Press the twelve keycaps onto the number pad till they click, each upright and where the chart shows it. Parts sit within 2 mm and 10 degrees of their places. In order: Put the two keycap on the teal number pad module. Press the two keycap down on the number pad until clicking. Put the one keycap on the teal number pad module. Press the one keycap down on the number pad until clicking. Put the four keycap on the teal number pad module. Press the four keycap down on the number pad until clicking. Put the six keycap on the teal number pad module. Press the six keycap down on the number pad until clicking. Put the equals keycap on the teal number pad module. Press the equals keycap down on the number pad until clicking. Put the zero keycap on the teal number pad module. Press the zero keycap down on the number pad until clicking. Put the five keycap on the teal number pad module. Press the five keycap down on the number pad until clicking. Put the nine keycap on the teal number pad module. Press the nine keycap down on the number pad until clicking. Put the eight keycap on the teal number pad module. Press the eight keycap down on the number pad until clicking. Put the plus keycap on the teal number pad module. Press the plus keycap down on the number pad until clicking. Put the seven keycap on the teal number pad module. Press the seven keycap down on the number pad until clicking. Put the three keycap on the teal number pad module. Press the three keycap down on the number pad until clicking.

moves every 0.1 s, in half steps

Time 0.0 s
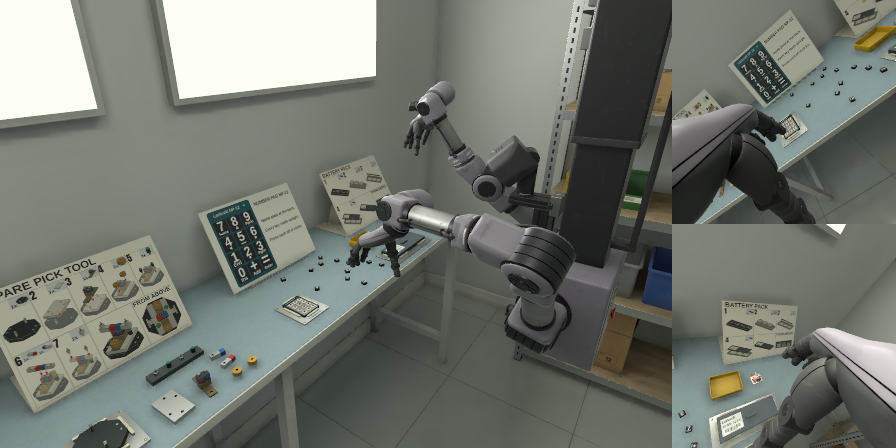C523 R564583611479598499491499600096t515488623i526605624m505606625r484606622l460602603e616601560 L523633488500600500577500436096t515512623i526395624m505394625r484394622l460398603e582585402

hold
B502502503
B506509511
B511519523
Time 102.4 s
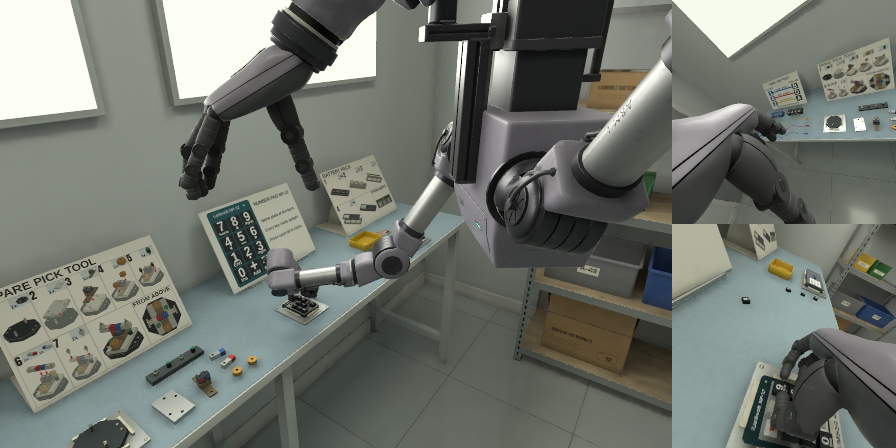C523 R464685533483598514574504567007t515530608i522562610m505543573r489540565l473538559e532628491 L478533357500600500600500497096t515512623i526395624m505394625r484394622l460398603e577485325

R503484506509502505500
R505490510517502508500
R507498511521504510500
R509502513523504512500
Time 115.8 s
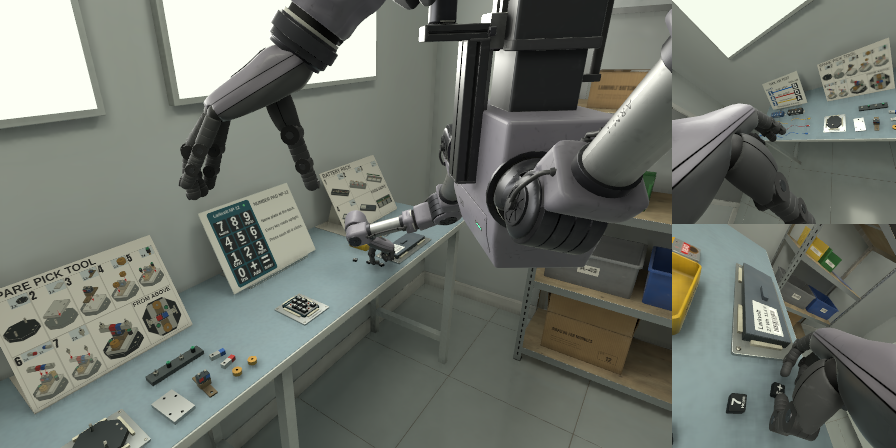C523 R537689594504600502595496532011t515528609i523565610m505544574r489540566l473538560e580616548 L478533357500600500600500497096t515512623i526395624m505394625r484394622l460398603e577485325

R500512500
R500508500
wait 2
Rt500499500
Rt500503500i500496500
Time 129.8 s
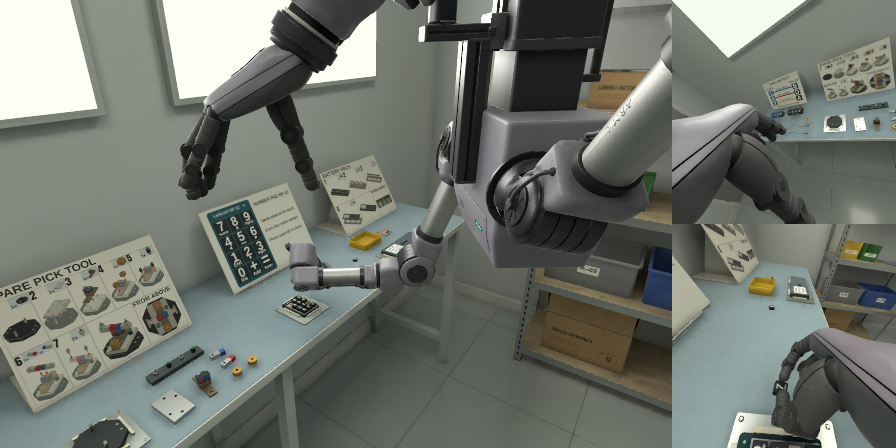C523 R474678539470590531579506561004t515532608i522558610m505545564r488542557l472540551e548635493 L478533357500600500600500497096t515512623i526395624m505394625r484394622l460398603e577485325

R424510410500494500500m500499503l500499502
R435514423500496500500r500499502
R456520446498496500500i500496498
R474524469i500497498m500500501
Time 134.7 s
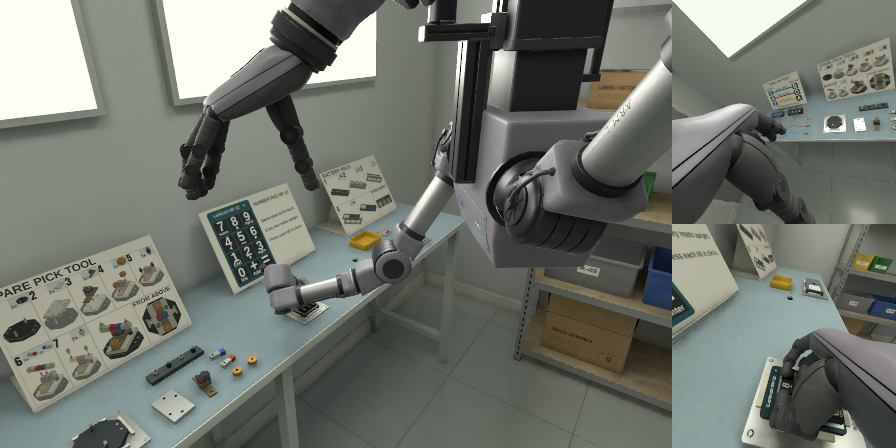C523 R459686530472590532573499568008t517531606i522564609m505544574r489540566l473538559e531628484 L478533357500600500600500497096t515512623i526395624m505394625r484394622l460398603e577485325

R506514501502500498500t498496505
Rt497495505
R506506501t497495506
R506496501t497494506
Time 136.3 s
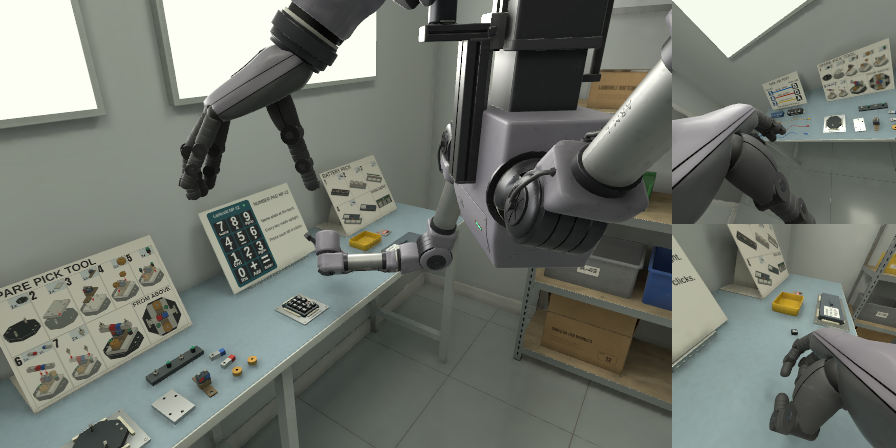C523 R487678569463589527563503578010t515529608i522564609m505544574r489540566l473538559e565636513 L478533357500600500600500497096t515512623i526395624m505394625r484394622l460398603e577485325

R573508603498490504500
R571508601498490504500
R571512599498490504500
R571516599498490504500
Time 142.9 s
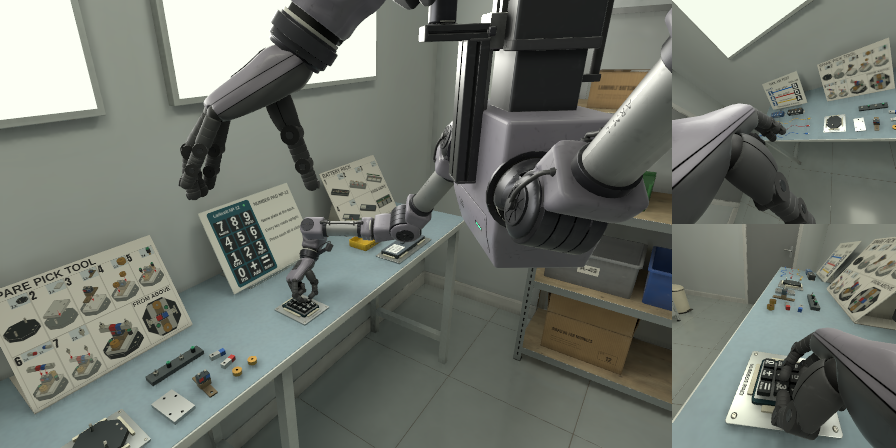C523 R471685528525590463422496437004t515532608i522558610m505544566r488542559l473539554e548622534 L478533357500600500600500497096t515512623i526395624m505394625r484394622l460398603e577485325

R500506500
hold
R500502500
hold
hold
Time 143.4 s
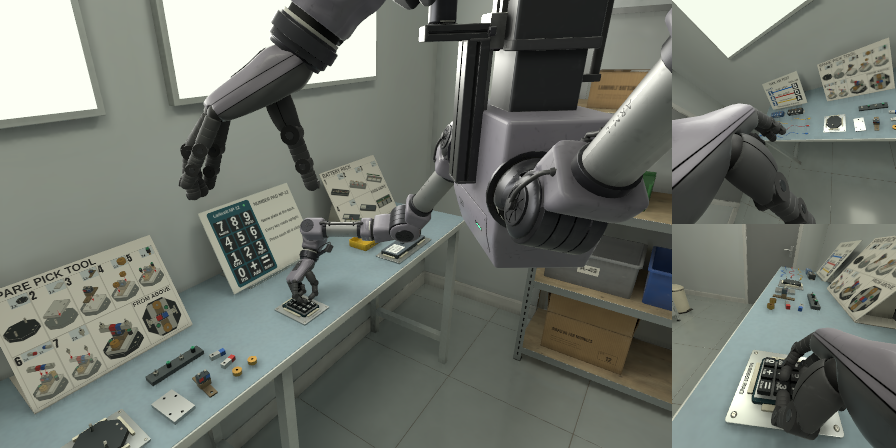C523 R471686528525590463422496437004t515532608i522558610m505544566r488542559l473539554e547622533 L478533357500600500600500497096t515512623i526395624m505394625r484394622l460398603e577485325

Rt500502500i500498499
Rt500501500i500499500
Rt500499500i500501500
hold
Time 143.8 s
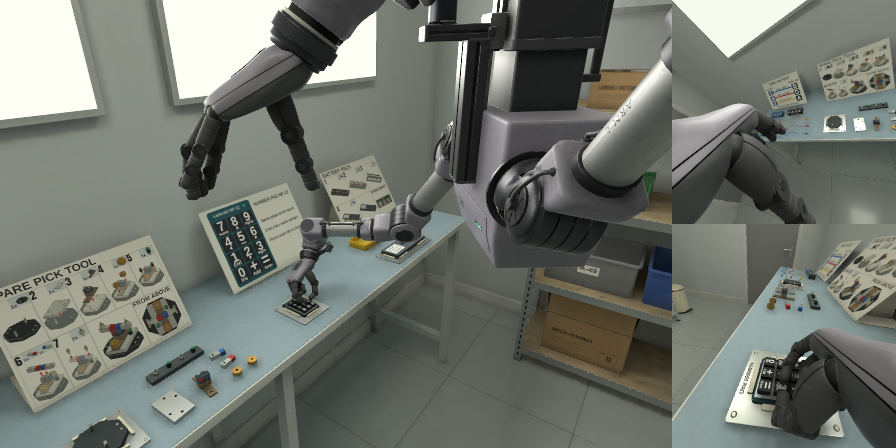C523 R471686528525590463422496437004t515532608i522559610m505544566r488542559l473539554e547622533 L478533357500600500600500497096t515512623i526395624m505394625r484394622l460398603e577485325

Rt500498500i500502500
Rt500498500i500502500
Rt500499500i500502500
hold
R500496498t500499500i500502500
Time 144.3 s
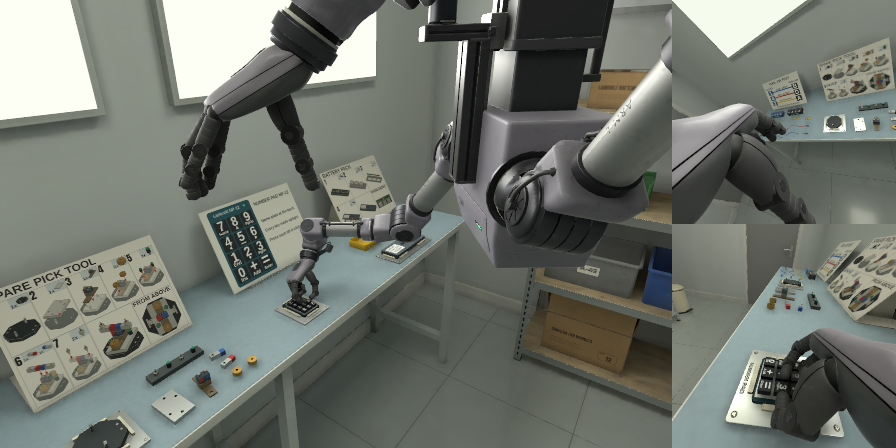C523 R471686528525590463422496437007t515530608i522561610m505544566r488542559l473539554e548622533 L478533357500600500600500497096t515512623i526395624m505394625r484394622l460398603e577485325

R500488498t500498500i500503500
R497484494i500503500m500500503r500499502l500499502
R492490485502498498500m500500505r500499505l500499504
R489496477m500500506r500499505l500499504
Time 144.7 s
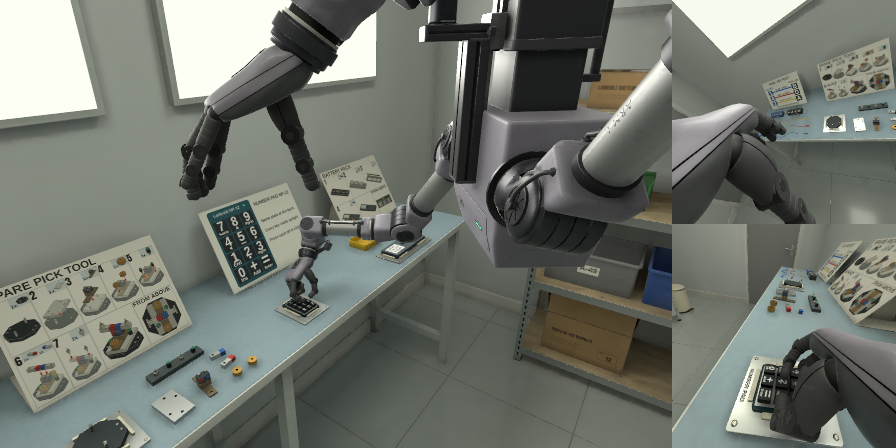C523 R470684525526590464423497437010t515528608i522564610m505544570r489541562l473538557e548623533 L478533357500600500600500497096t515512623i526395624m505394625r484394622l460398603e577485325

R490502479502498498500r500499504l500499503
R495508490m500500503
R498512496r500500502l500500501
R500516498r500500501
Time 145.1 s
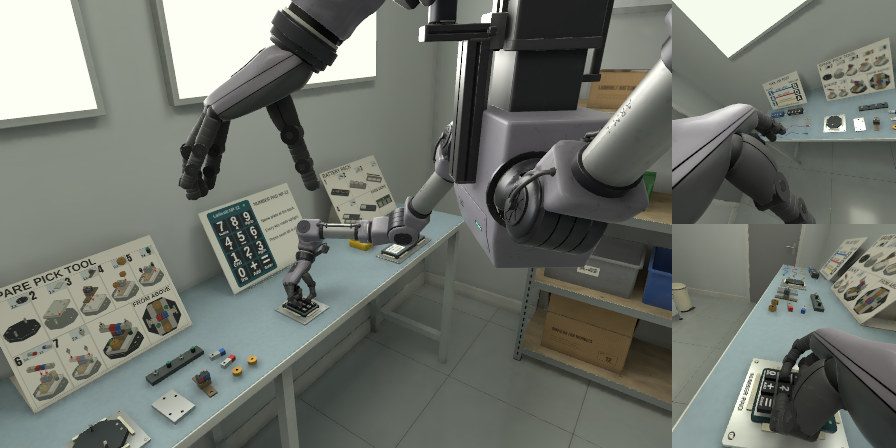C523 R469685523527590465423498436011t516528608i522564610m505544574r489540566l473537559e546623530 L478533357500600500600500497096t515512623i526395624m505394625r484394622l460398603e577485325

R500518500
R502520498
hold
Rt496500503
Rt495500503
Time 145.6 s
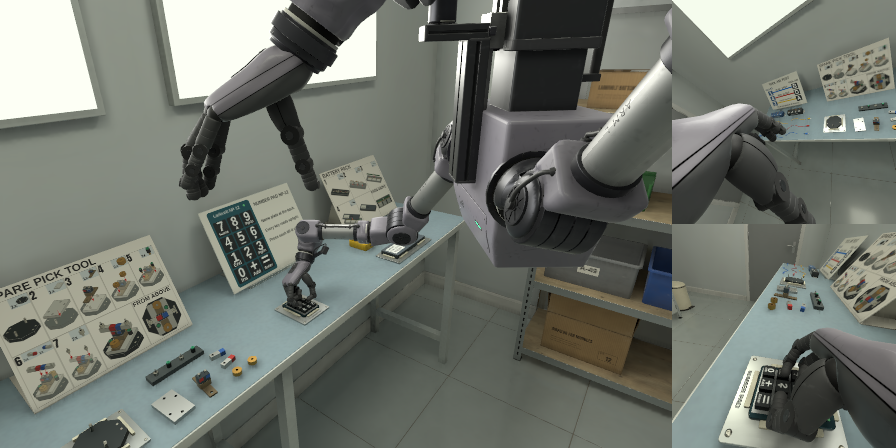C523 R468686524527590465423499436010t519528607i522564610m505544574r489540566l473538559e545623530 L478533357500600500600500497096t515512623i526395624m505394625r484394622l460398603e577485325

Rt494500503
R504510496t493500503i500501500
R504502496t493500504
R504492496t492500504
R504486498
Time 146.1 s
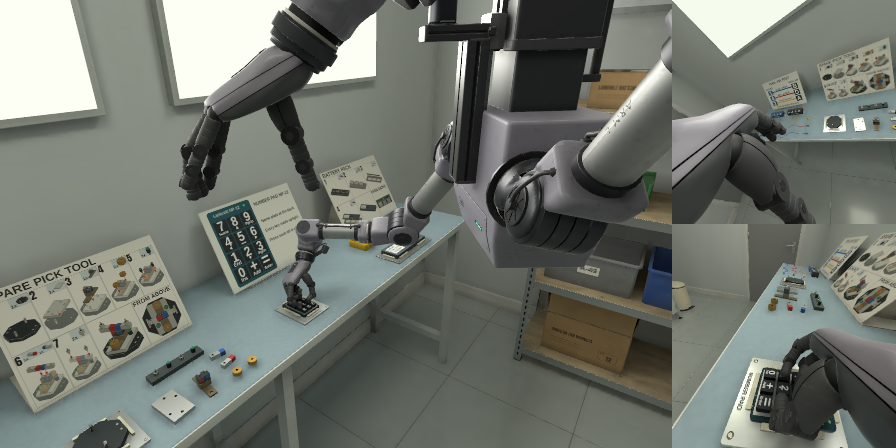C523 R469685523527590465423499436011t515529610i523565610m505544574r489540566l473538559e546623530 L478533357500600500600500497096t515512623i526395624m505394625r484394622l460398603e577485325

R503474508500502502500t495495501i500503500
R503460524500508500500t501492500i501507500
R507448548498516500500t504490499i501509500
R512438575498526500500t505491498i501509500
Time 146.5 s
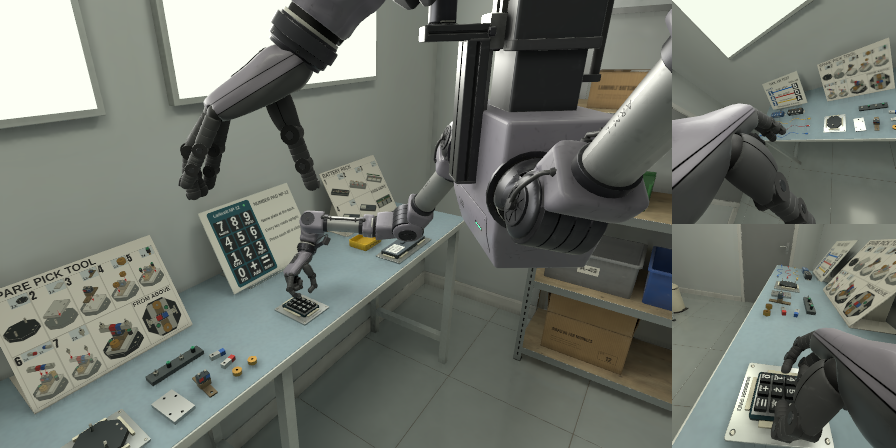C523 R469677528524590464419498441021t513521610i523571610m505544574r489540566l473538559e551621536 L478533357500600500600500497096t515512623i526395624m505394625r484394622l460398603e577485325

R516434595500534500500
R515440597500536500500
R511460579498530500500
R508486553498520500500
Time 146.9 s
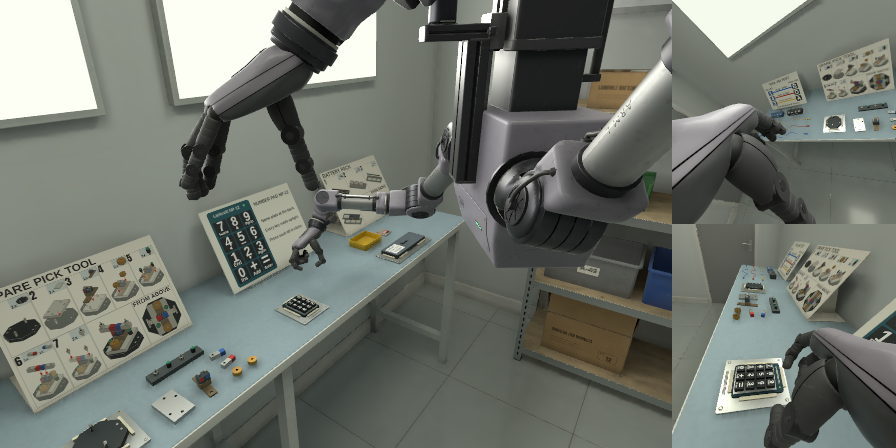C523 R472665547515590459408498461029t516516609i524577610m505544574r489540566l473538559e562610553 L478533357500600500600500497096t515512623i526395624m505394625r484394622l460398603e577485325

R505500532500512500500
R503504512
hold
R500502500500500500500
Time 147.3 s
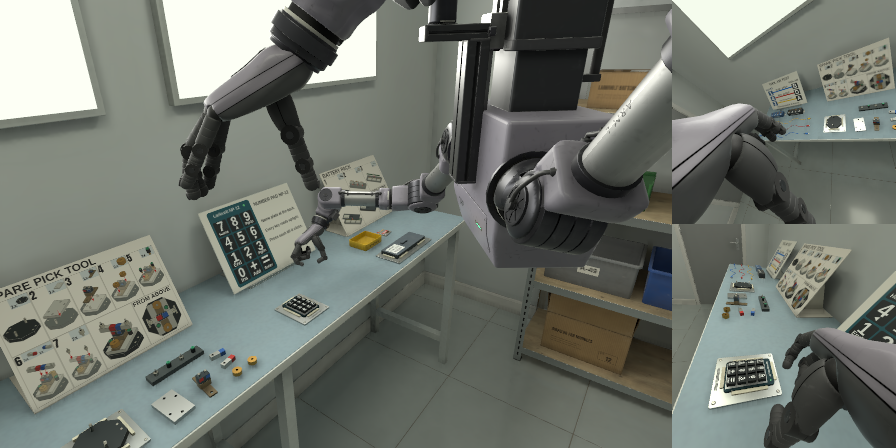C523 R473665551513590458406498466029t516516609i524577610m505544574r489540566l473538559e564608555 L478533357500600500600500497096t515512623i526395624m505394625r484394622l460398603e577485325

hold
R500500500
hold
hold
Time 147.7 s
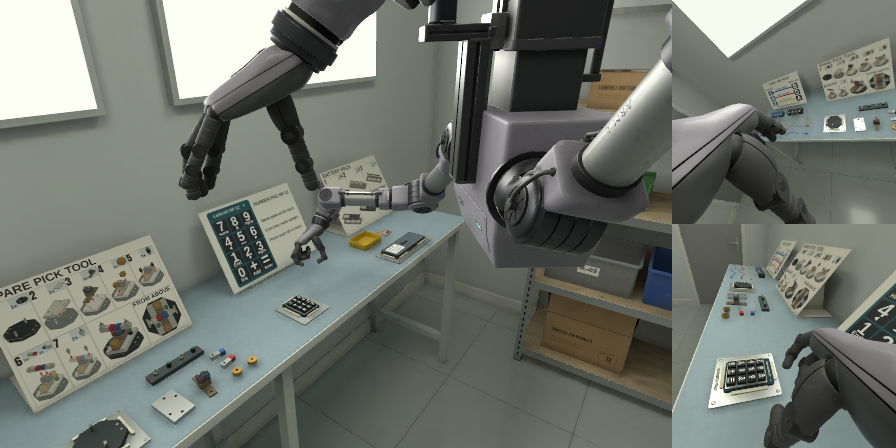C523 R473665551513590458406498467029t516516609i524577610m505544574r489540566l473538559e564608555 L478533357500600500600500497096t515512623i526395624m505394625r484394622l460398603e577485325

hold
hold
hold
hold
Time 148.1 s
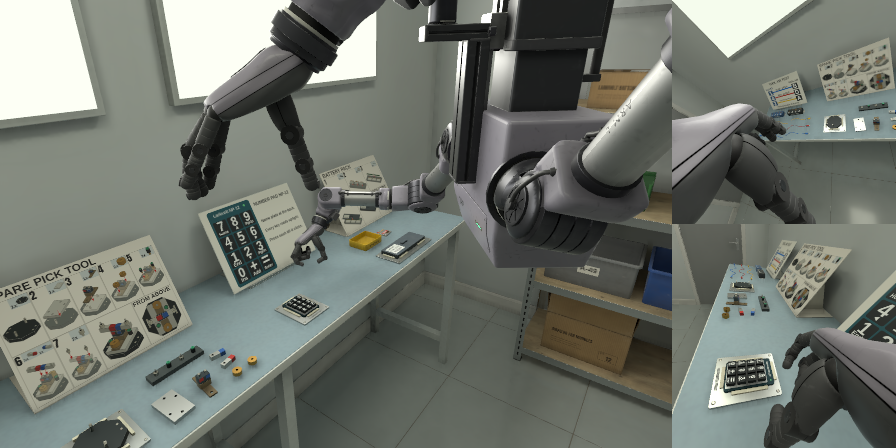C523 R473665551513590458406498467029t516516609i524577610m505544574r489540566l473538559e564608555 L478533357500600500600500497096t515512623i526395624m505394625r484394622l460398603e577485325

done
